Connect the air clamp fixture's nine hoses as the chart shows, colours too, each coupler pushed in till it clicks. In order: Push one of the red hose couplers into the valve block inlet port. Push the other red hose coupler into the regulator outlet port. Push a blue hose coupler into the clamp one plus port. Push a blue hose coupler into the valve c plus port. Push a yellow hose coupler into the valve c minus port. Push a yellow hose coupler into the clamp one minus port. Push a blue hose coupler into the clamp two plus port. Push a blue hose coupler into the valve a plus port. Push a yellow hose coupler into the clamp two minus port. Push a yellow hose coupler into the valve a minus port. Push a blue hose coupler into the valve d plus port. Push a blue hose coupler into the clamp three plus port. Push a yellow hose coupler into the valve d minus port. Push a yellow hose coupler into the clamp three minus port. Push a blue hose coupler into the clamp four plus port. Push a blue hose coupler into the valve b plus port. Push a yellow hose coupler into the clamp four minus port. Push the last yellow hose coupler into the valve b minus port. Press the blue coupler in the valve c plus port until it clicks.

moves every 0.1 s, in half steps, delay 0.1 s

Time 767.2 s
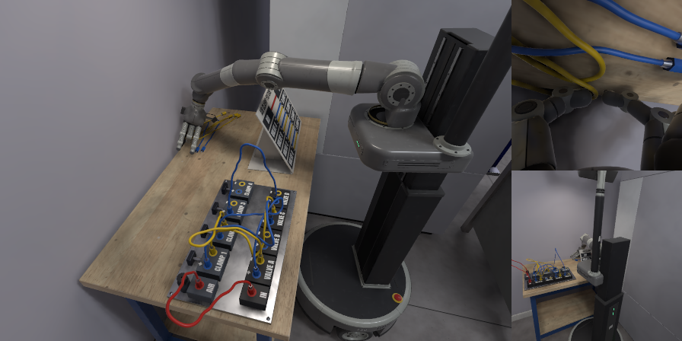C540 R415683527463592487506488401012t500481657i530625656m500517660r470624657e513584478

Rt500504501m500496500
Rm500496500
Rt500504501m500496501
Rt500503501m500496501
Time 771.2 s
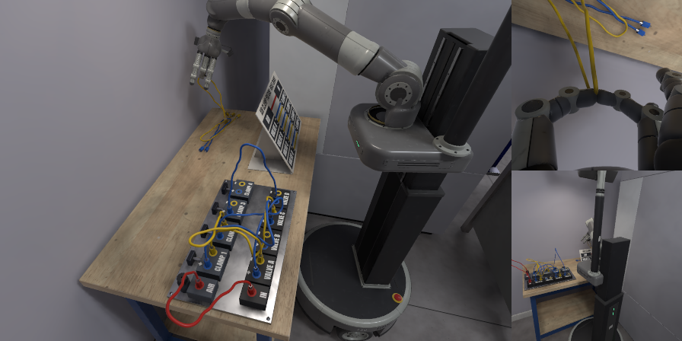C540 R439615552463592487506488401000t500488658i530593676m500507661r470593677e526542485

R516454522
R515458518
R514460516
R512460515
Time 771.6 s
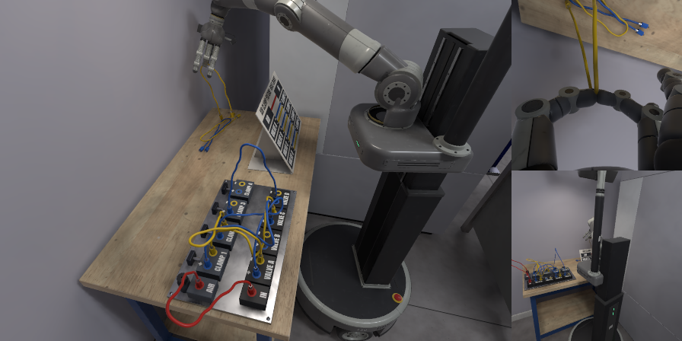C540 R442604557463592487506488401000t500488658i530595676m500507661r470594676e530540489

R509462514
R508466512
R507474508
R506482506
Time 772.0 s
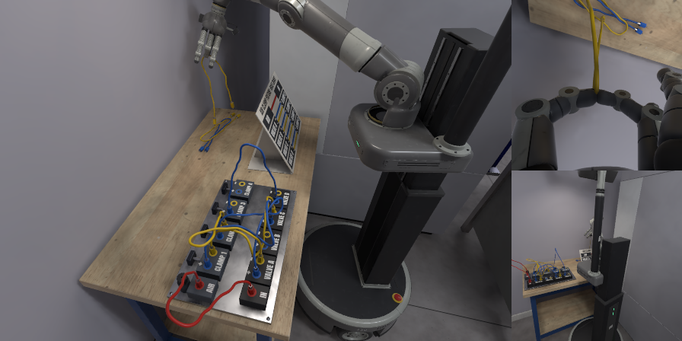C540 R445596560463592487506488401000t500488658i530595676m500507661r470594676e533540493

R503492503
hold
R500500500
hold
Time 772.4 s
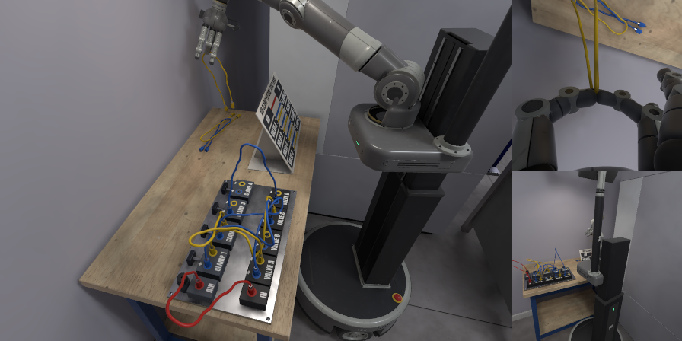C540 R445594561463592487506488401000t500488658i530595676m500507661r470594676e533540494

hold
hold
hold
hold
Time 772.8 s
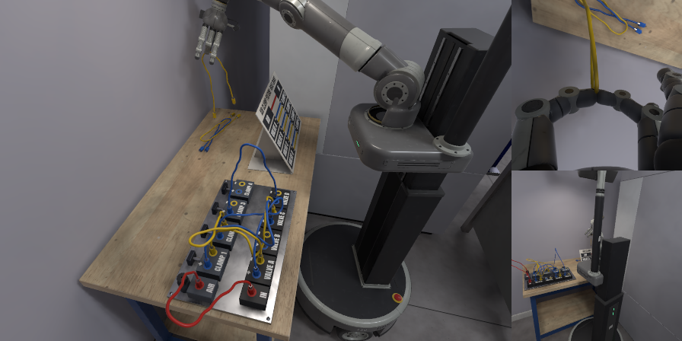C540 R445594561463592487506488401000t500488658i530595676m500507661r470594676e533540495

hold
hold
hold
hold
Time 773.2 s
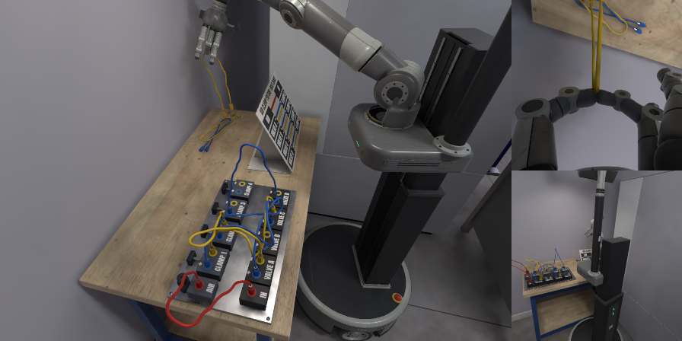C540 R445594561463592487506488401000t500488658i530595676m500507661r470594676e533540495

hold
hold
hold
hold
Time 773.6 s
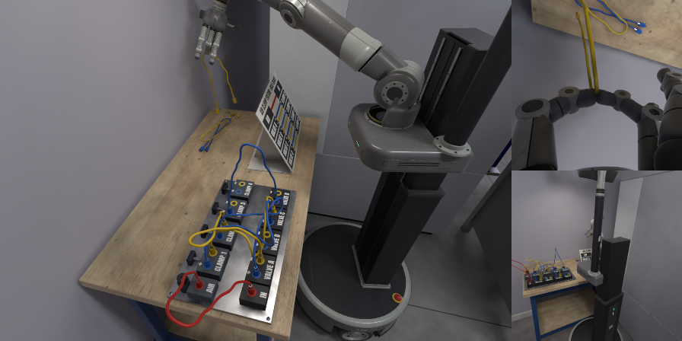C540 R445594561463592487506488401000t500488658i530595676m500507661r470594676e533540495

hold
hold
hold
hold
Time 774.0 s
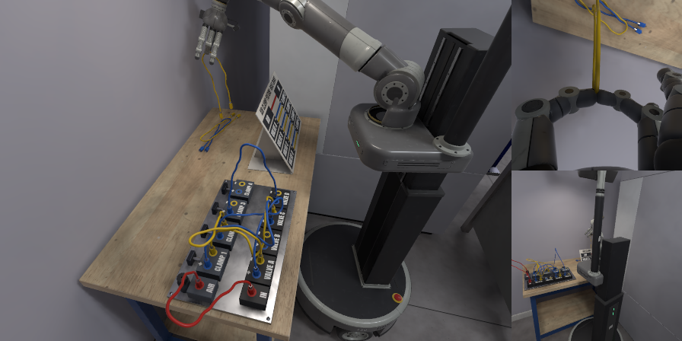C540 R445594561463592487506488401000t500488658i530595676m500507661r470594676e533540495

hold
hold
hold
hold
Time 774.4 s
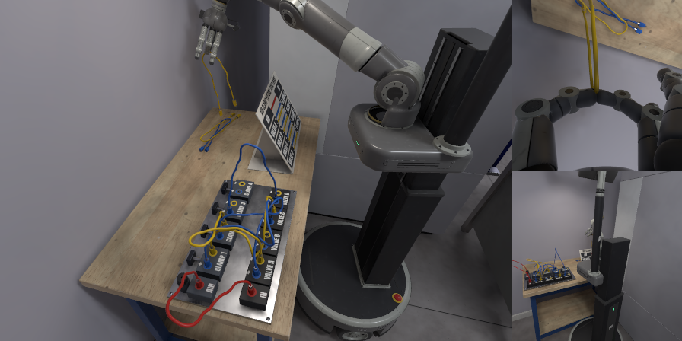C540 R445594561463592487506488401000t500488658i530595676m500507661r470594676e533540495

hold
hold
hold
hold
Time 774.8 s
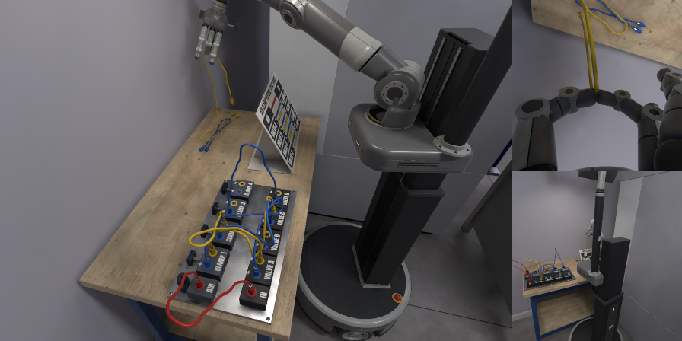C540 R445594561463592487506488401000t500488658i530595676m500507661r470594676e533540495

hold
hold
hold
hold
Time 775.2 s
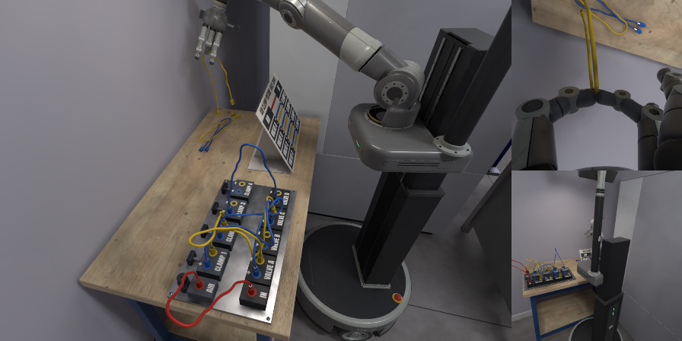C540 R445594561463592487506488401000t500488658i530595676m500507661r470594676e533540495

hold
hold
hold
hold
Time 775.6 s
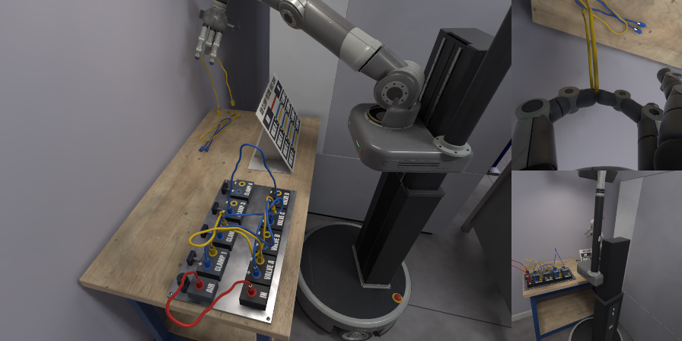C540 R445594561463592487506488401000t500488658i530595676m500507661r470594676e533540495

hold
hold
hold
hold
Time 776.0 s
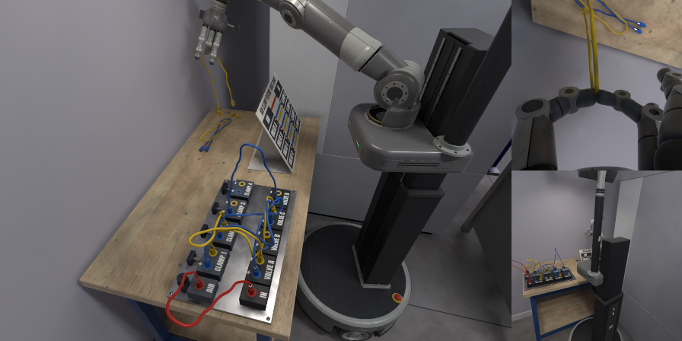C540 R445594561463592487506488401000t500488658i530595676m500507661r470594676e533540495

hold
hold
hold
hold
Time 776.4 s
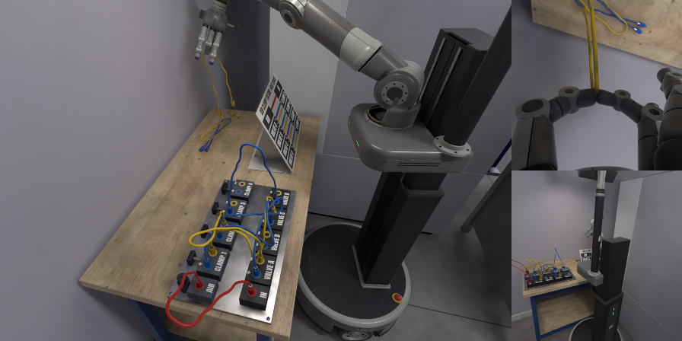C540 R445594561463592487506488401000t500488658i530595676m500507661r470594676e533540495

hold
hold
R501500489499502498500
R499500479501502496500
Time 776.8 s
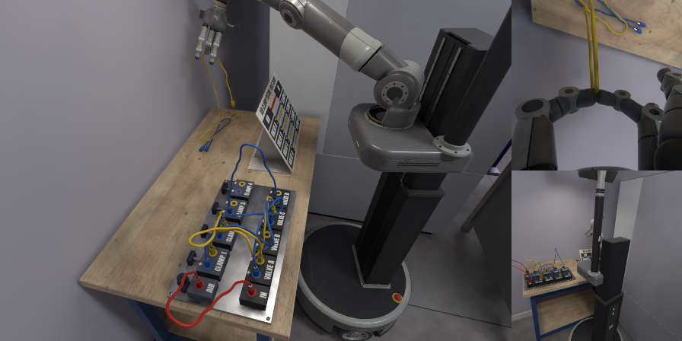C540 R445594561463592487506488401000t500488658i530595676m500507661r470594676e533540495

R498498469501502496500
R497498461501504496500
R497498454500506494500
R497498448501506491500
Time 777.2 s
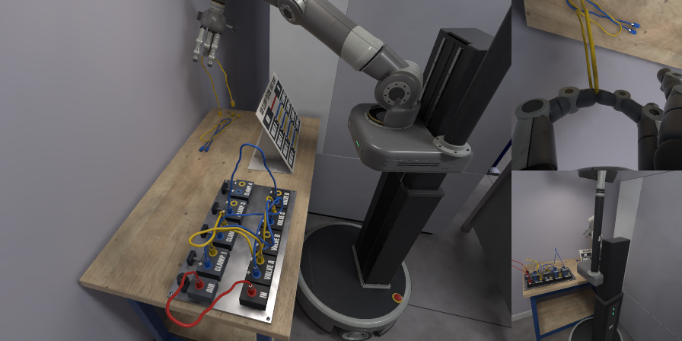C540 R445594554466593488503488401000t500488658i530595676m500507661r470594676e532535488

R496500438501506489500t500510494m500484489r500501500
R497500429500506487500t500509495m500485491
R495500419500508487500t500511494m500483489
R495500411502510487500t500512492m500480486
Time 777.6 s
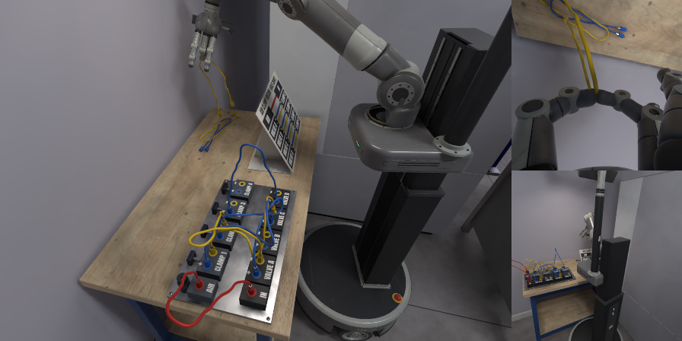C540 R444594541472595489498488401000t500488658i530595676m500507661r470595676e530530475

R496502404501510485500t500514491m500478484
R496500402500510483500t500515490m500475482
R495502405500510483500t500517489m500473480
R494504409499508485500
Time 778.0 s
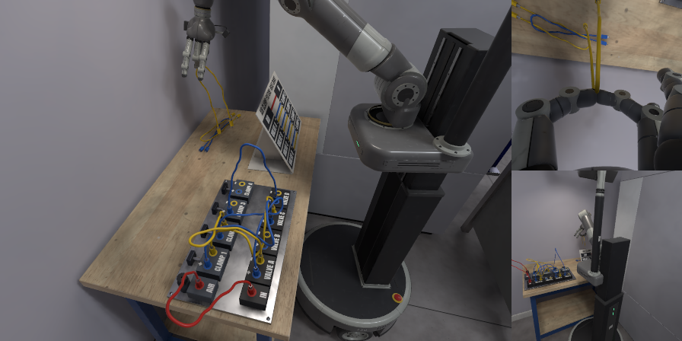C540 R443594518482598492487490401000t500489658i530595676m500507660r470595676e529524459

R495508413499508485500
R496510421500508487500
R492514429501506489500t500518488
R496518438499506490500
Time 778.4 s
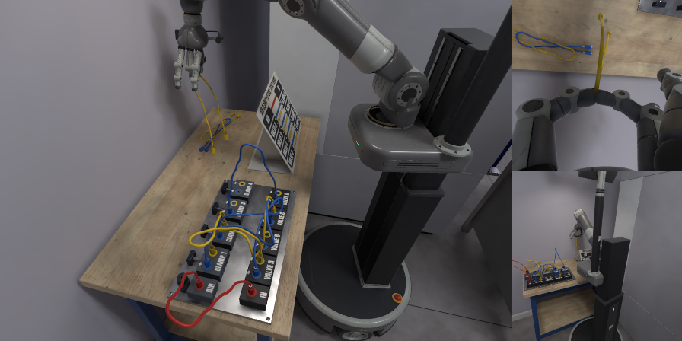C540 R443596502491599493481491402000t500489659i530595676m500506660r470595676e528523447

R497520448499504492500m500473480
R497520454500504494500
R498520463500504494500t500515490i500498501m500477484r500498501
R499520473t500512492i500495502m500482488r500495502
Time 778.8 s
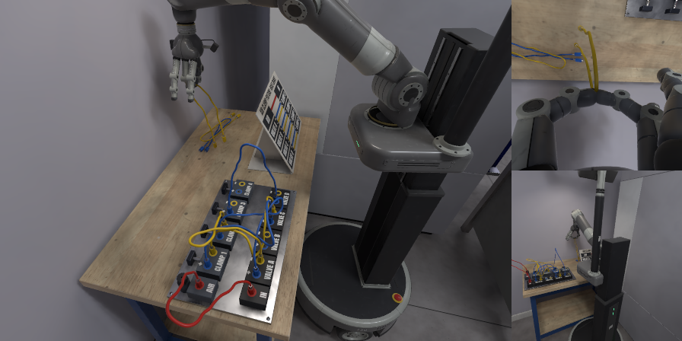C540 R442601488497600494476493403000t500489659i530595676m500506660r470595676e527524441

R499520484t500509494m500486491r500496501
R499518490i500499500r500499500
R498516494i500502499r500502499
R497514492i500503499m500486491r500503499
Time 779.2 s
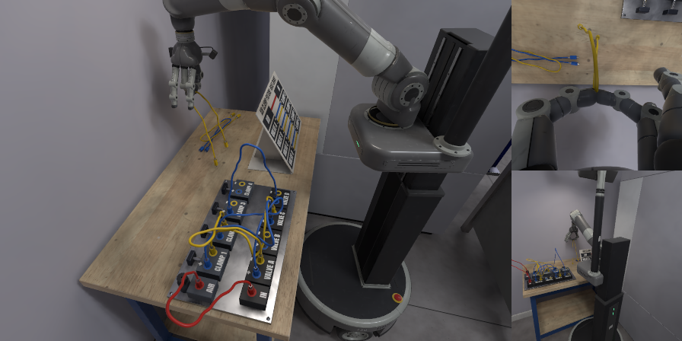C540 R441605485498600494475493403000t500488659i530591678m500507661r470591678e526525438

R494514477
R489516457i500502499
R484522434
R480528418
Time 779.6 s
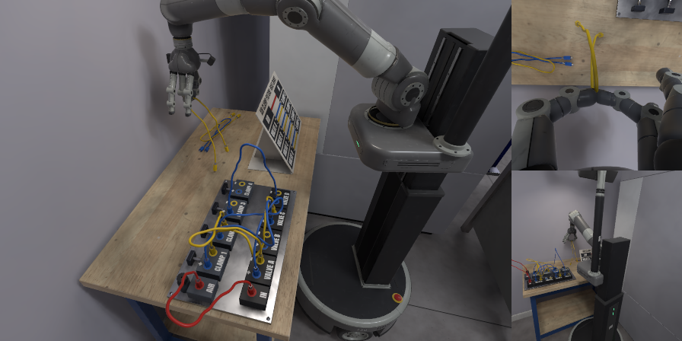C540 R440608480498600493475493403000t500488659i530593677m500507661r470593677e526526435

R478532410r500501499
R478532410
R476534411
R476538413
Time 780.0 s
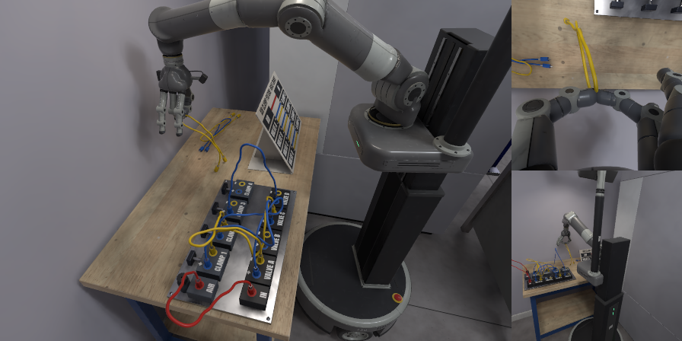C540 R434616458498600494475494403000t500488659i530594676m500507661r470594676e525529426

R477544415
R480548418t500511493m500483489
R481552420t500513492m500481487
R481558426t500514491m500478485e488534477
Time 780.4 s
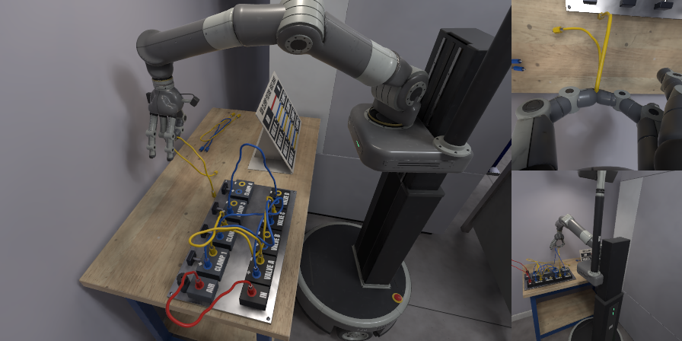C540 R429626439498600494475494403000t500489659i530594676m500507661r470594676e524535418

R482566430t500516489m500476482
R482570436t500517488m500474480
R485576439498500501500t500518487m500473479
R487580445
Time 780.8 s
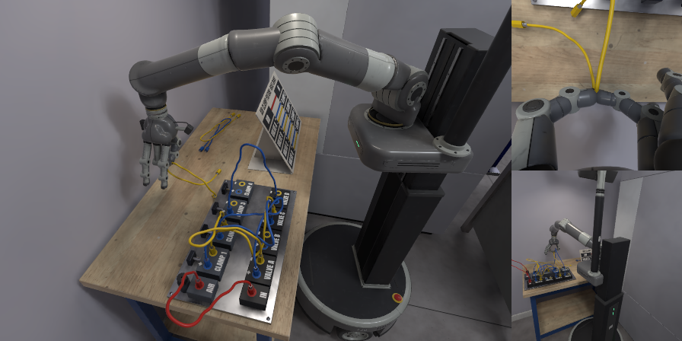C540 R425641424499600494475494403000t500489659i530594676m500507660r470594676e521545412

R486582454
R488586458
R490588465
R492586471
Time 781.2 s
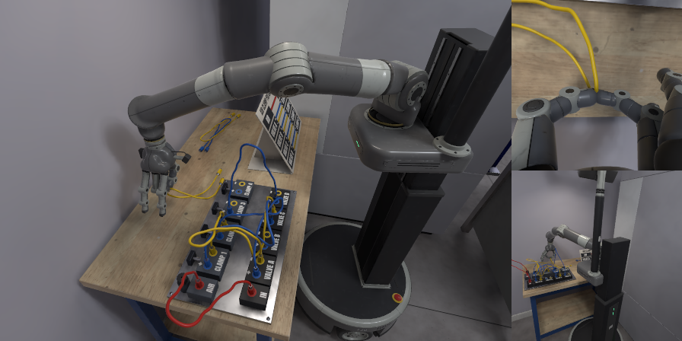C540 R423660414499600493475493403000t500489659i530594676m500507660r470594676e517558409

R495576479
R497566484
R497550491
R499538496
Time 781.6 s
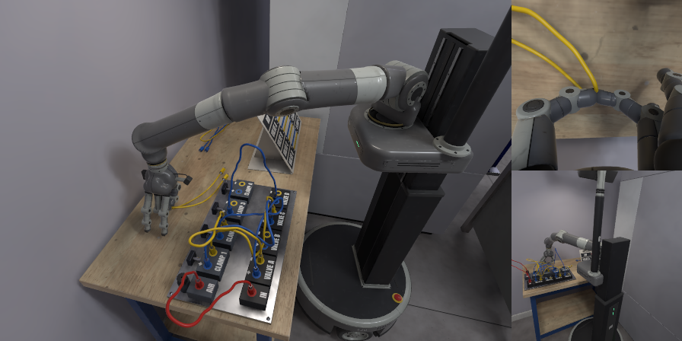C540 R422676409499600493475493403000t500489658i530594676m500507660r470594676e514570408

R499524498t500517488m500474481r500500501
R499516498t500513491i500497501m500479486r500497502
R499508498t500510494i500495502m500484490r500495502
Rt500509494i500497501m500486491r500497501
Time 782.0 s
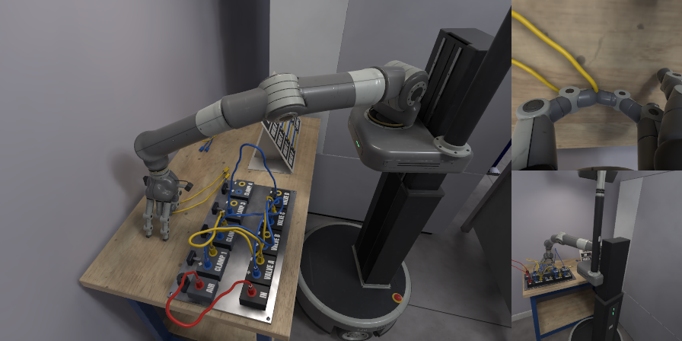C540 R421681408498600493475493403000t500489659i530593677m500507661r470593677e514575408

Ri500501500r500500499
Rr500502499
Ri500502499
Ri500502499r500502500
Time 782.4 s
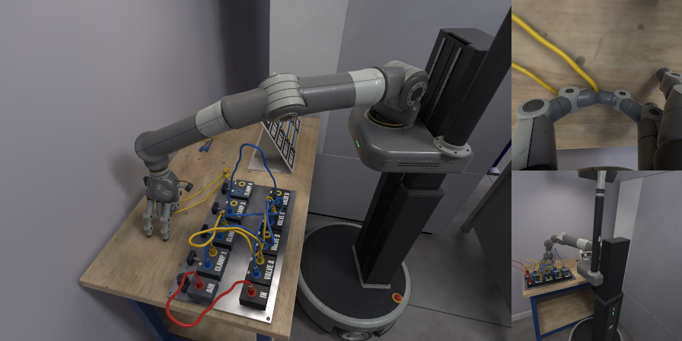C540 R421681408498600493475493403000t500489659i530593677m500507661r470593677e514575408

Rt500505496i500509496m500491494r500509496
Rt500497498i500520489m500502497r500520489
Rt500492499i500527483m500509499r500519489
Rt500492499i500522485m500510499r500516489
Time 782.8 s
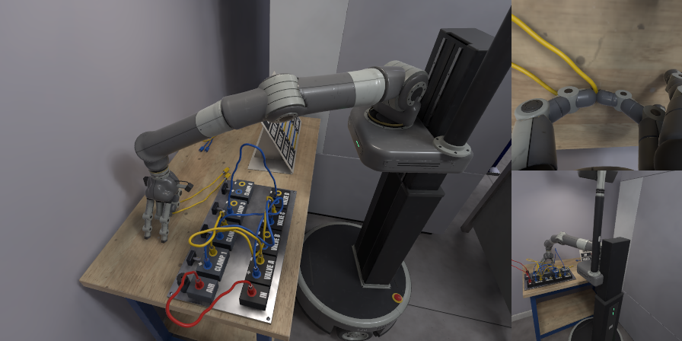C540 R421681408498600493475493403001t500486658i530607670m500510660r470607670e514575408

Ri500513490m500508500r500514489
Rt500497500m500504500r500511491
Rm500501500r500507495
Ri500502498m500499500r500503498
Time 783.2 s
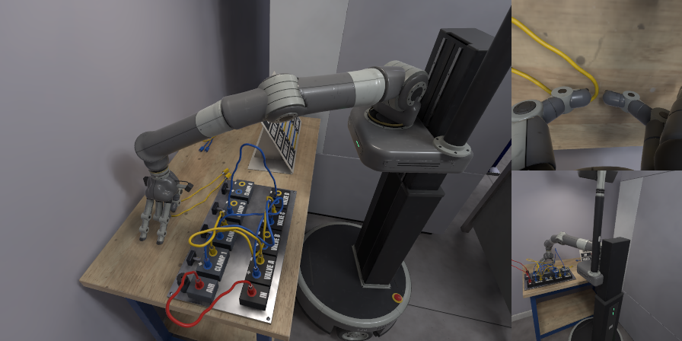C540 R421681408498600493475493403015t500480657i530623659m500518660r470623658e514575408

Ri500503497
Rt500501500
hold
R500496500i500504496
R500482500
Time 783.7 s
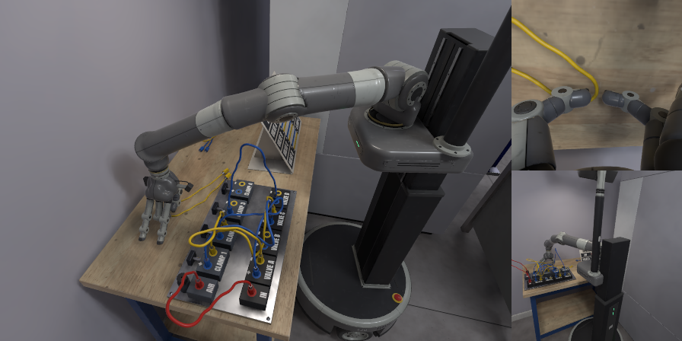C540 R421681408498600493475493403014t500480657i530622659m500518660r470625657e514575408

R500466500
R502456499
R501454502
R501462502
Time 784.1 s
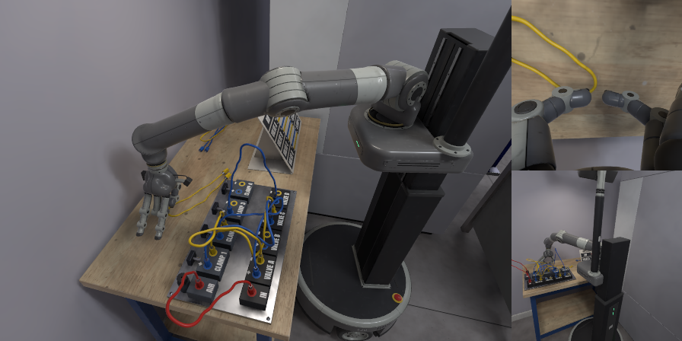C540 R421674408498600493475493403014t500480657i530622659m500517660r470625657e515570407

R500474500
R500486500
hold
hold
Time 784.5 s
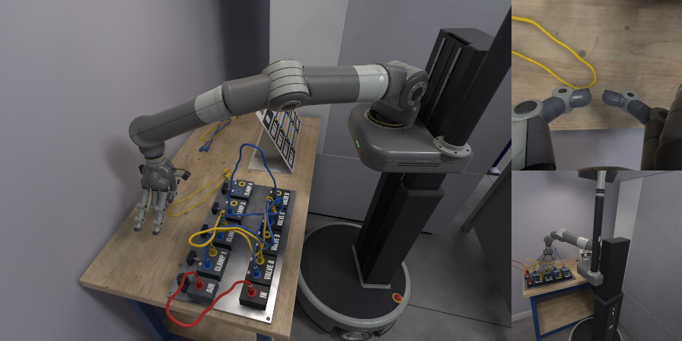C540 R421669408498600493475493403014t500480657i530622659m500517660r470625657e515566407

R500500500
R503498503
R516494522497488499500
R532490544495476498500
R551488569490464497500
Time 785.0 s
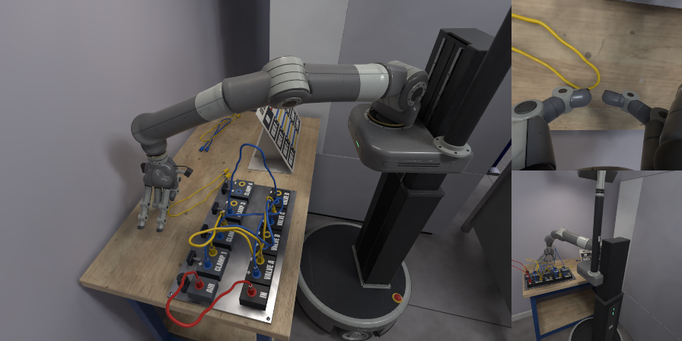C540 R424668412499600492481492402014t500481657i530622659m500517660r470625657e516564407

R563488584489456493500
R568492593489452491500e498452549
R571496594489450491500e496460554
R571498596490450489500
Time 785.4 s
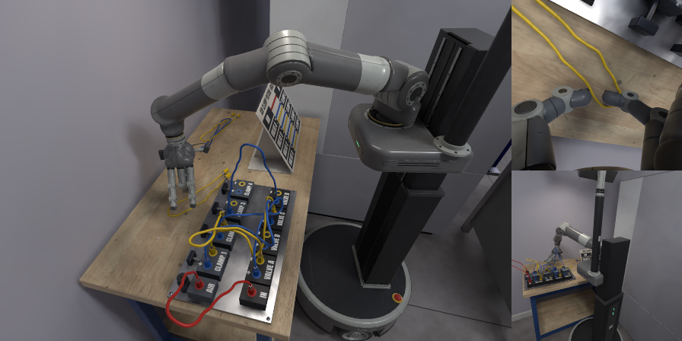C540 R438666430507599485515484402014t500481657i530622659m500517660r470625657e517553414

R571500594492450488500
R567502591492450488500
R563506586494454487500
R551516567494464489500
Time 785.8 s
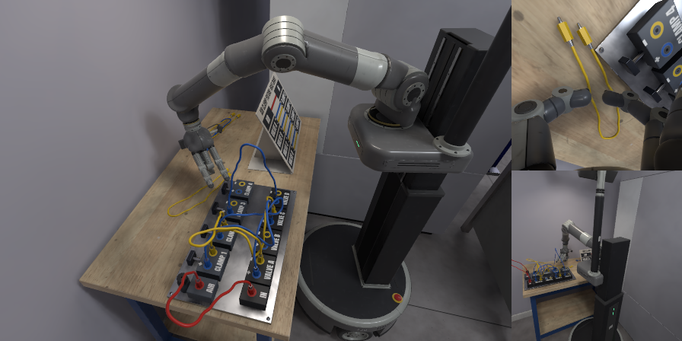C540 R452666448519597483545476414014t500481657i530622659m500517660r470625657e515548424

R535524547497474492500
R519526525501486496500
R508520510
R503510501
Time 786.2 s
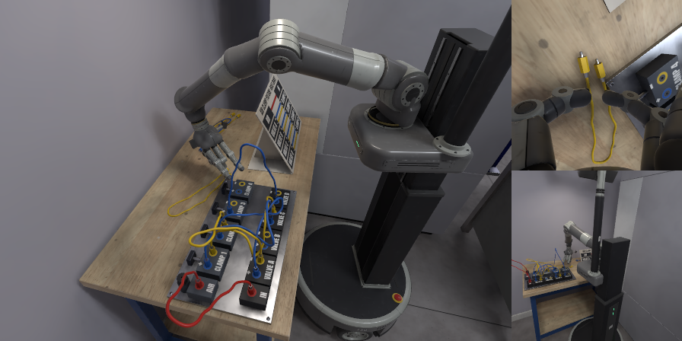C540 R460671459528595485561471426014t500481657i530622659m500517660r470625657e514551429

hold
R500500500500500500500
hold
R500504500t500499500i500503498
R500520500500508500500t500502499i500501499m500496498r500499501
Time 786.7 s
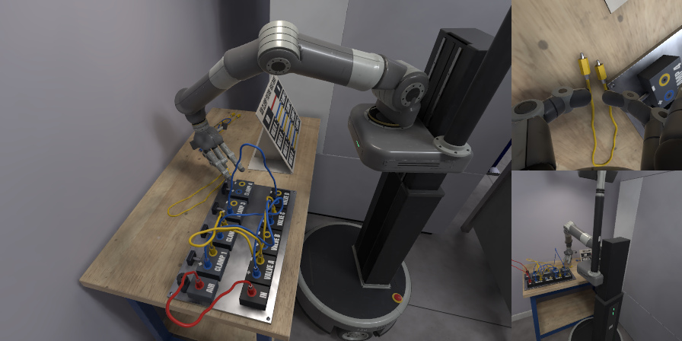C540 R460672459528595485560471426014t500481657i530622659m500517660r470625657e513552429

R501538502500514500500t500502500i500502498m500498500r500499500
R501542502500512500500t500504499i500499501m500494498r500498501
R500536500t500501501i500501499m500500501r500501499
R500524500500502500500t500502499i500498502m500496498r500502498
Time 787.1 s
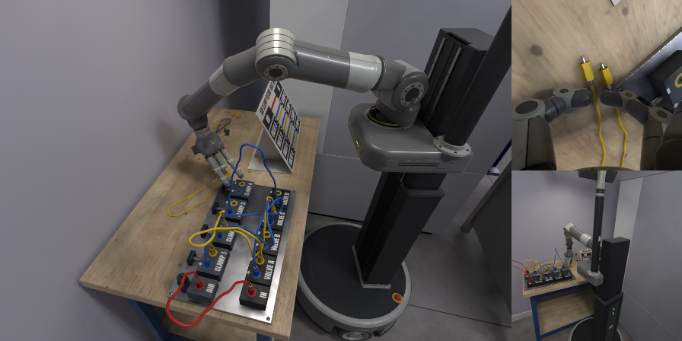C540 R461680459527595483554471421007t500483657i530624658m500514659r470620661e512556430

R500514500t500499501i500501499m500502502r500505496
R500510500r500505496
R500508500
Ri500502498
